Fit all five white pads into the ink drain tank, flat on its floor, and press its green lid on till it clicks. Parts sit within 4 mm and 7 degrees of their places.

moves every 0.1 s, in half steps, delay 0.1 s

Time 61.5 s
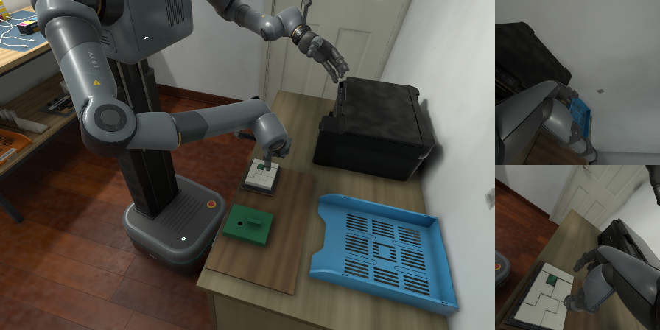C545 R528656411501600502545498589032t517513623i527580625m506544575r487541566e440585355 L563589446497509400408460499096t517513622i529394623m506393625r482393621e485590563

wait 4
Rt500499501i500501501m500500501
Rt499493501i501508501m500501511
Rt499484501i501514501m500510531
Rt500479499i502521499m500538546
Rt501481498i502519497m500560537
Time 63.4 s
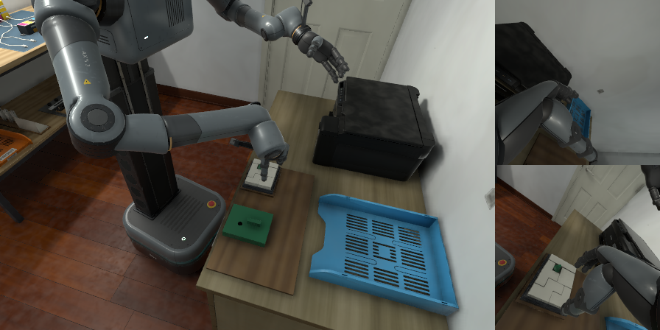C545 R524656400501600502542498591071t517503624i528591625m506591625r487541566e436583353 L563589446497509400408460500096t517513622i529394623m506393625r482393621e485590563

R464500393498488501500t500512500i499488500m500488500
R462500394498488501500t500513500i499488500m500488500
R465500400500490500500t500511500i499488500m500488500e479480483
R467506409501490502500t500509500i499490500m500495500
R475512426499492503500t500508500i500495500m500495500
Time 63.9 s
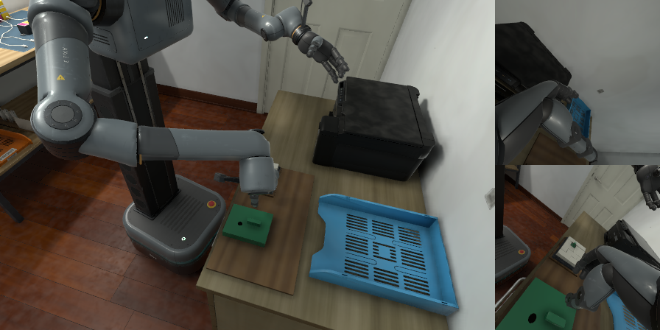C545 R515656372501600502533498595037t517519623i526573625m506572625r487541566e428578347 L563589446497509400408460500096t517513622i529394623m506393625r482393621e485590563

R482522451t500502500i500497500m500497500
R490524469500498500500t500503500
R496520486500498500500i500498500
R498512496t500507499i500495499m500497499r500500498
Rt500501500i500499500m500499500r500499500
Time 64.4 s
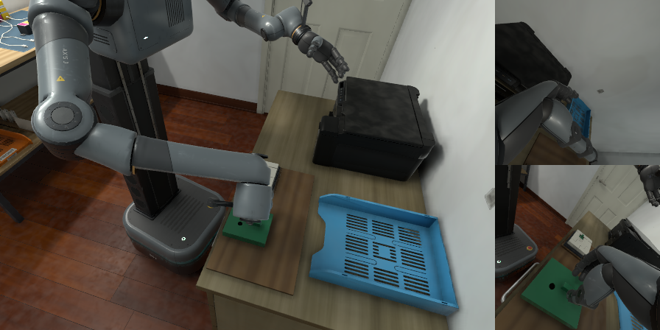C545 R512661362500600502529498596027t517525624i525568625m506568625r487541566e427579347 L563589446497509400408460499096t517513622i529394623m506393625r482393621e485590563

Ri500501500r500500501
Rm500501500
Rm500501500
hold
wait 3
R501516502497500499500
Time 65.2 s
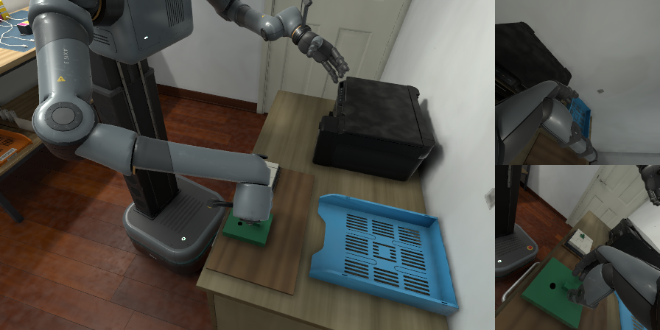C545 R511661362500600502529499596026t517526624i525568624m506568624r487541567e428579347 L563589446497509400408460499096t517513622i529394623m506393625r482393621e485590563

R501528502
R499528503
R500520500
R499512498
hold
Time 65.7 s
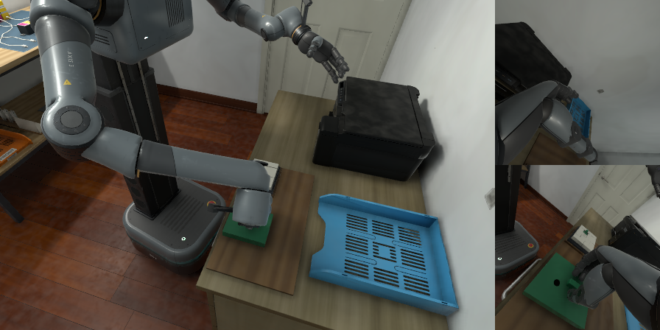C545 R512667362500600501529499596026t517526624i525568624m506568624r487541567e429582349 L563589446497509400408460499096t517513622i529394623m506393625r482393621e485590563

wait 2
Rt500505500i500496500m500495500
hold
Rt500505500i500496500
Rt500504500i500496500m500495500
Rt500504500i500496500m500495500
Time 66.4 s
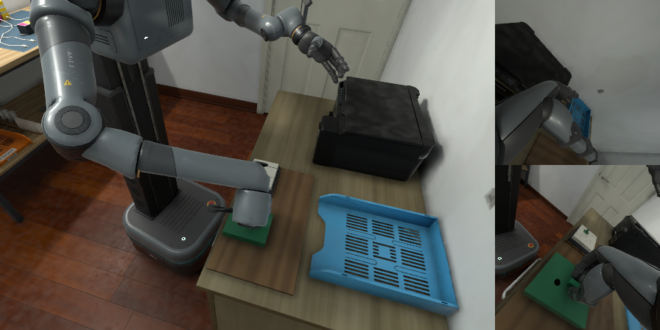C545 R511667362500600501529499596017t517530624i525564624m506563624r487541567e429582349 L563589446497509400408460499096t517513622i529394623m506393625r482393621e485590563

Rt500504500i500496500m500495500
Rt500504500i500495500m500495500
Rt500499500i500495500m500500499
Ri500495500m500501500
Rt500508498i500498499m500497499r500500499
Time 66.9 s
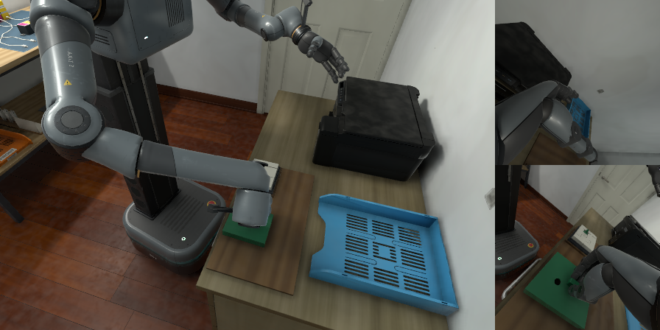C545 R511667362500600501529499596009t517533624i525559625m506558625r487541567e429582349 L563589446497509400408460499096t517513622i529394623m506393625r482393621e485590563

Rt502520494i500494497m500491497r500500497
Rt503530488i499490495m500487494
Rt504529487i499487494m500486493r500500497
Rt503528488r500500497
Rr500500497
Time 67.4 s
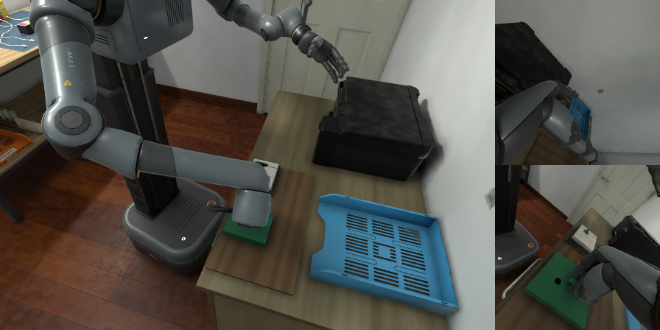C545 R511667362500600501529499596006t517536623i525559624m506558624r487541564e429582349 L563589446497509400408460499096t517513622i529394623m506393625r482393621e485590563

Ri499486495r500500497
Rt504527488r500500497
R500496500
R500490500r500501497
R500478500
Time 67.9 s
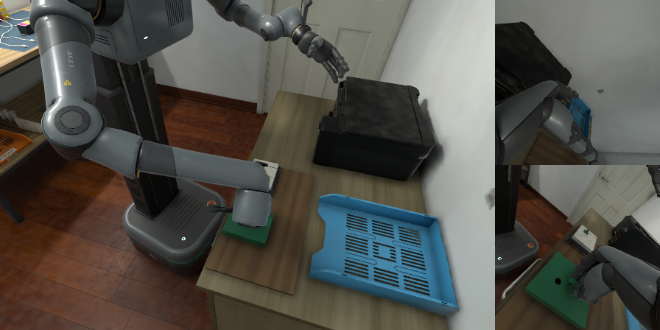C545 R511667362500600501529499596006t517536623i525559624m506558624r487541559e429582349 L563589446497509400408460499096t517513622i529394623m506393625r482393621e485590563

R501464502
R501448506498504501500r500501499e485472481
R503434516500506500500e481466478
R508438536500524500500
R513452562500554500500
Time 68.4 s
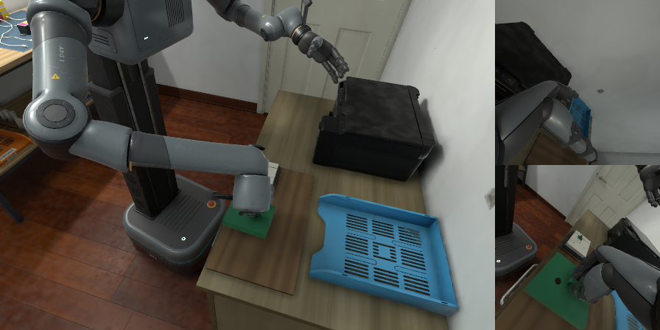C545 R512656364500600500531500595006t517536623i525559625m506558624r486542557e425576345 L563589446497509400408460499096t517513622i529394623m506393625r482393621e486590563

R513470576500572500500
R512486574500572500500e457514502
R511496567502572499500e462544518
R513500567502574499500e466566531
R515498566501576497500e475584547
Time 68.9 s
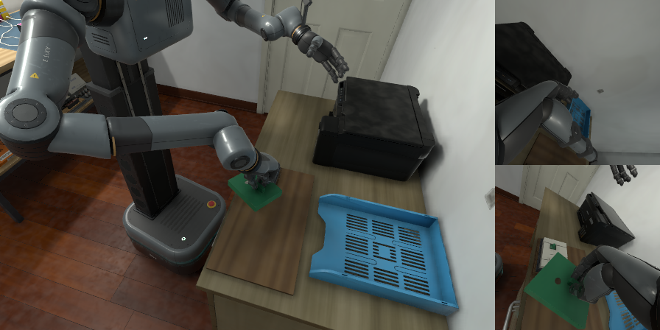C545 R515648382499600499579501561006t517536623i525559625m506558624r486542557e414577344 L563589446497509400408460500096t517513622i529394623m506393625r482393621e486590563

R516500568499578498500e486600566
R517504569499580498500
R517514571499578498500
R516526568497570499500
R510536550498548501500
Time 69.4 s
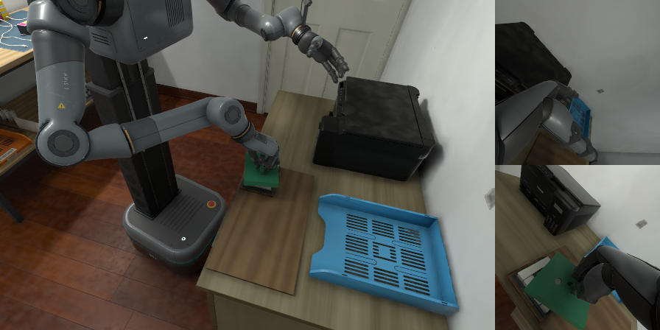C545 R519649400500600501600500493006t517536623i525559625m506558624r486542557e412602363 L563589446497509400408460499096t517513622i529394623m506393625r482393621e486590563

R504538529500524500500
R501534511500510500500
R500520500
R500508500
hold
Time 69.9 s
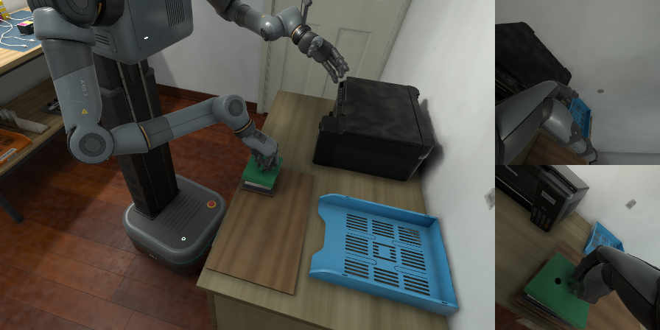C545 R520657407500600501595500470006t517536623i525559625m506558624r486542557e415610375 L563589446497509400408460499096t517513622i529394623m506393625r482393621e486590563

hold
hold
hold
hold
hold
R498504501498496496500
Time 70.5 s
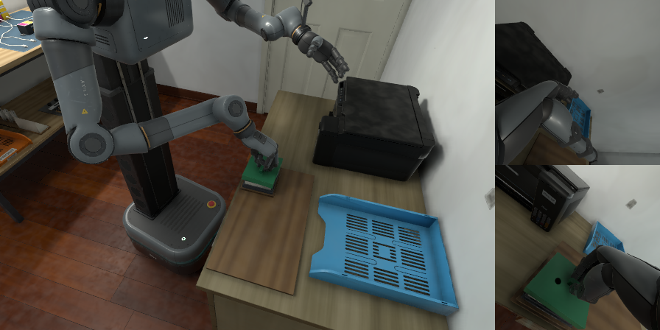C545 R520658407500600501595500470006t517536623i525559625m506558624r486542557e415610375 L563589446497509400408460499096t517513622i529394623m506393625r482393621e486590563

R496508502497492495500
R496514500498492496500
R497516499
R500514500e498498496
R500512500502500499500t504526489i499485494m500485492
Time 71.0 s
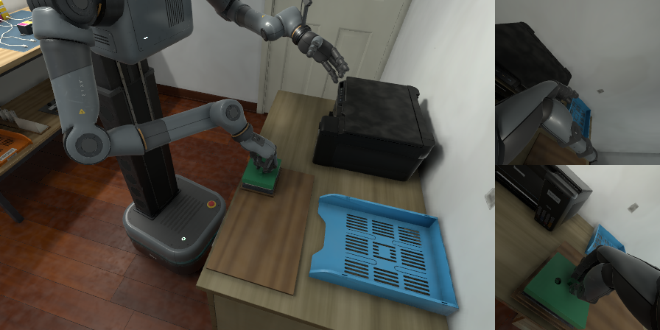C545 R520660407503600499597497475006t517536623i525559625m506558624r486542557e413610374 L563589446497509400408460499096t517513622i529394623m506393625r482393621e486590563

R500510500
R500508500
R500506500
R500504500
hold
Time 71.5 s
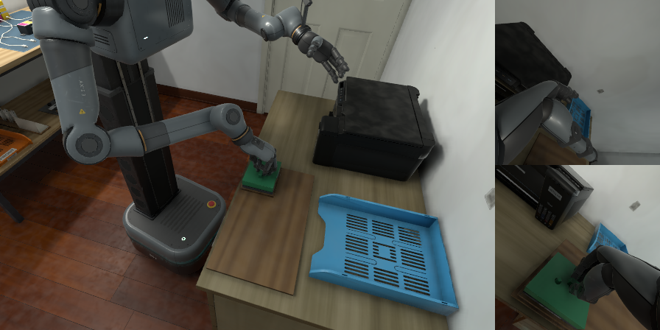C545 R520663407503600500597497475006t517536623i525559625m506558624r486542557e413610374 L563589446497509400408460499096t517513622i529394623m506393625r482393621e486590563

hold
R498500501
hold
R500500500
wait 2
R500504500
R500508500
R498512501
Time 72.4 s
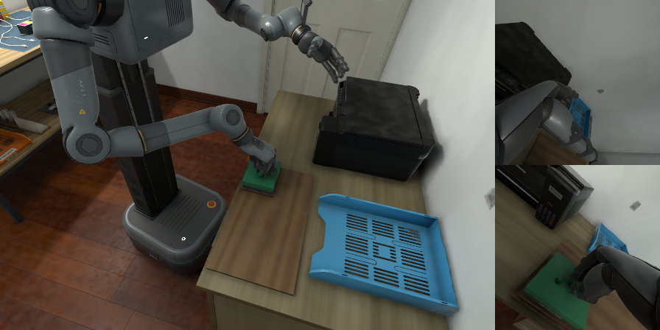C545 R520663407503600500597497475006t517536623i525558624m506558624r486542557e413610374 L563589446497509400408460499096t517513622i529394623m506393625r482393621e485590563

R498516501
R498520501
R498524501
R497528499t503527488i499487495m500487494
R497530499
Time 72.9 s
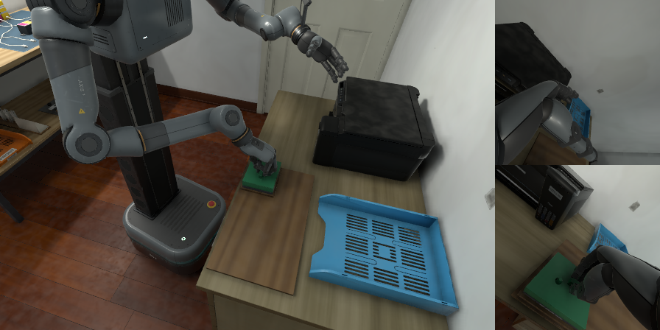C545 R520664407504600500597496475005t517536623i524558624m506557624r486542557e413610375 L562589446497509400408460500096t517513622i529394623m506393625r482393621e486590563

R497530499
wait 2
R497528499
R497520499
R497512499
R497504499
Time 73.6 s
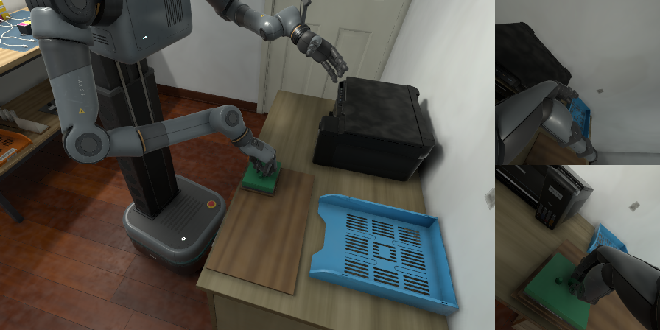C545 R520664407504600500597496475006t517536623i525558624m506557624r486542557e413611375 L562589446497509400408460500096t517513622i529394623m506393625r482393621e485590563

R498498501
R498496501
hold
hold
hold
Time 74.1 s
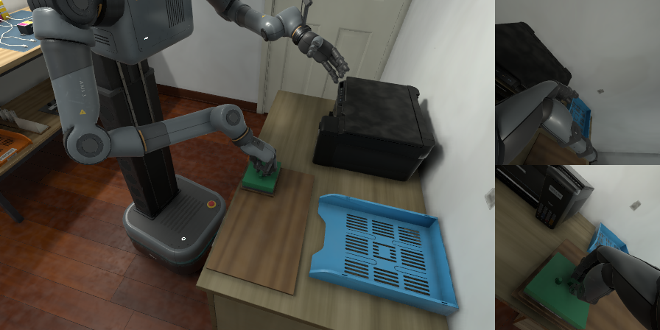C545 R520664407503600500597497475006t517536623i525558624m506558624r486542557e413611375 L563589446497509400408460499096t517513622i529394623m506393625r482393621e486590563

hold
L499500498
hold
L498500501
hold
L499500503
R500500500
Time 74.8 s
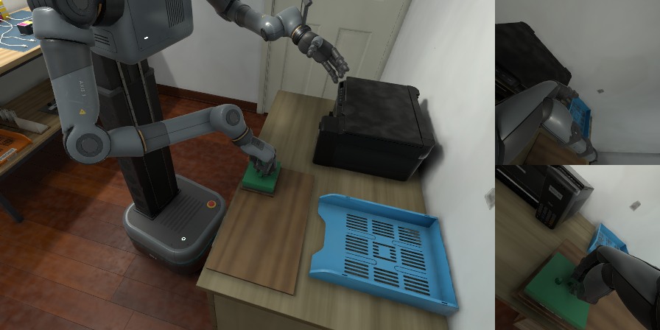C545 R520663407503600500597497474006t517536623i525558624m506558624r486542557e413611375 L563589446497509400408460499096t517513622i529394623m506393625r482393621e485590563

R500504500
R500506500
R498510501
R498512501
R498516501
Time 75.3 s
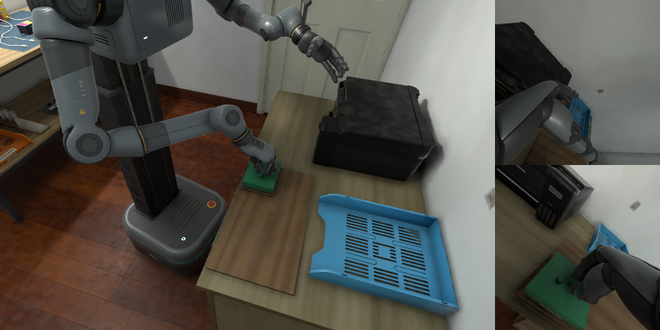C545 R520664407504600500597496474006t517536623i525558624m506558624r486542557e413611375 L562589446497509400408460500096t517513622i529394623m506393625r482393621e485590563

R497520499
R497524499
R497528499
R497532499
R497534499
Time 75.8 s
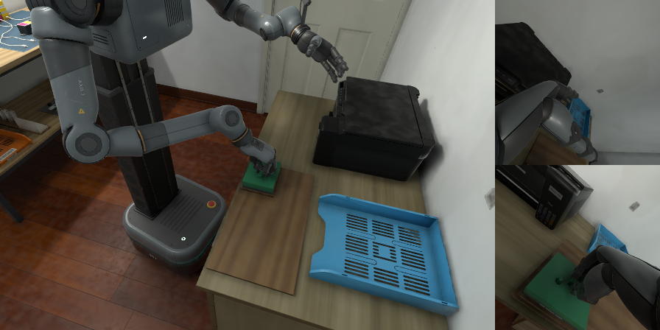C545 R520664407505600500597495475006t516535623i524558624m506557624r486542557e413611375 L562589446497509400408460500096t517513622i529394623m506393625r482393621e485590563

R497534499
hold
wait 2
R497524499e501498497
R497516499
R497506499
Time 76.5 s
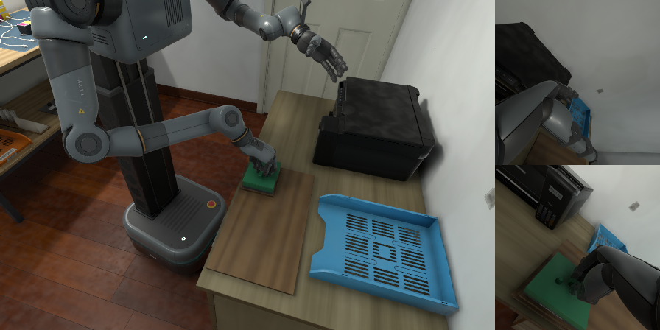C545 R520664407505600500597496474006t516535623i524558624m506557624r486542557e413611375 L562589446497509400408460500096t517513622i529394623m506393625r482393621e485590563

R497498499
R498498501
hold
L499498498
R497500499 L499500498
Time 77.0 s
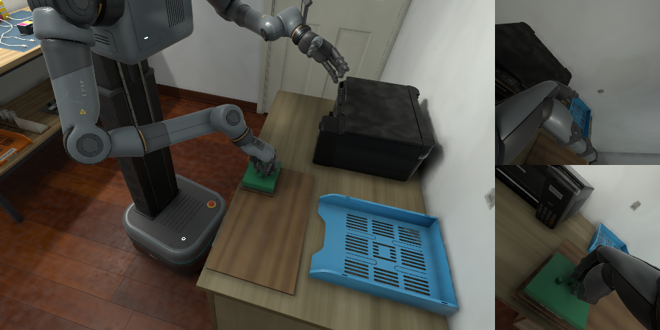C545 R520664407503600500597497475006t517536623i525558624m506558624r486542557e413610374 L563589446497509400408460499096t517513622i529394623m506393625r482393621e485590563

hold
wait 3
Rt501514496i499493498m500493497
Rt500499500i500499500m500499500
Ri500501500m500501500
R498500501t500499500i500501500m500501500
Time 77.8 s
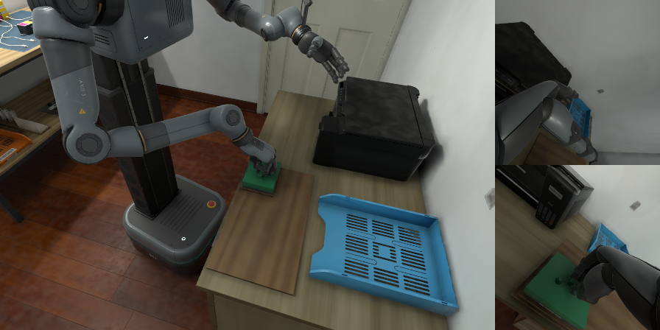C545 R520664407503600500597497475007t517535623i525559625m506558625r486542557e413610374 L563589446497509400408460499096t517513622i529394623m506393625r482393621e485590563

Rt500498499i500502499m500502499
Rt500497500i500502500m500502500
Rt500495500i500505500m500505500r500499504
R500500500r500499505
Ri500502500r500499505
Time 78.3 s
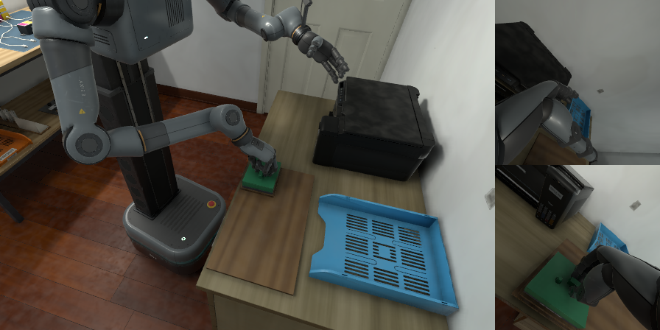C545 R520664407503600500597497474015t517531623i525563625m506562625r487542557e413610374 L563589446497509400408460500096t517513622i529394623m506393625r482393621e486590563

Rr500499505
R500490500r500499505
R500472500
R500448500
R500426500
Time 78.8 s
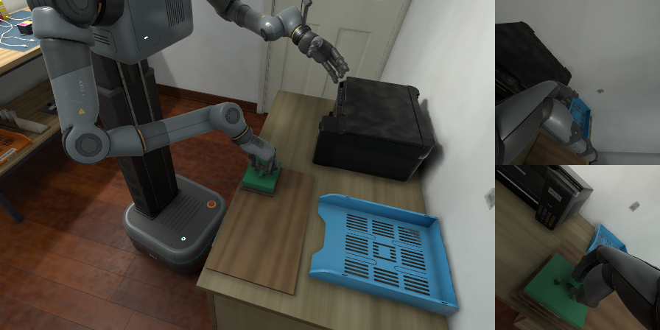C545 R520661407503600500597497475020t517529623i525565625m506565625r487540566e413610374 L563589446497509400408460500096t517513622i529394623m506393625r482393621e486590563

R500414500e515488480
R500414500
R502428499
R500450500
R500470500
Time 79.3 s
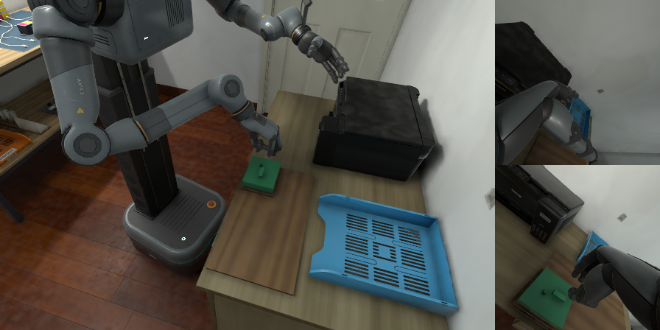C545 R520640407503600500597497475020t517529623i525565625m506565625r487540566e416607370 L563589446497509400408460499096t517513622i529394623m506393625r482393621e486590563

hold
hold
hold
R500500500
hold
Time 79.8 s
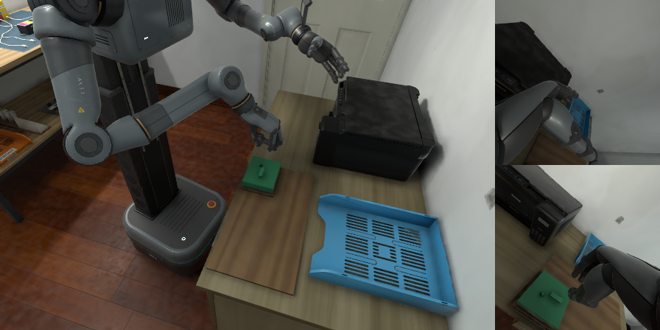C545 R520636407503600500597497474020t517529623i525565625m506565625r487540566e417607370 L563589446497509400408460499096t517513622i529394623m506393625r482393621e486590563

hold
hold
hold
hold
hold
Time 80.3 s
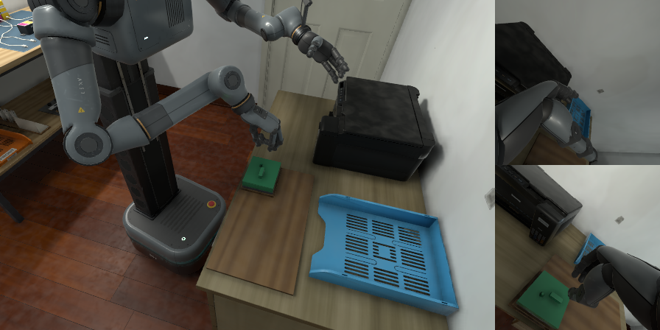C545 R520636407503600500597497474020t517529623i525565625m506565625r487540566e417607370 L563589446497509400408460499096t517513622i529394623m506393625r482393621e486590563

done
